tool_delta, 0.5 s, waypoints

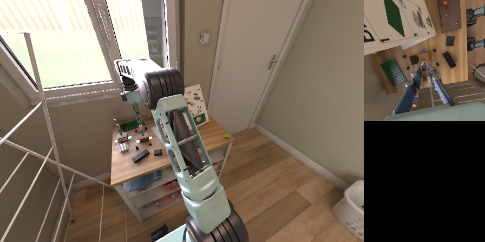R -253 416 574, 0 100 0, 45 0 -89, 21. Base. Camera 596, 0 60 80, 100 0 0

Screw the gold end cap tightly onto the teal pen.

R501500497500500373500 B500500500
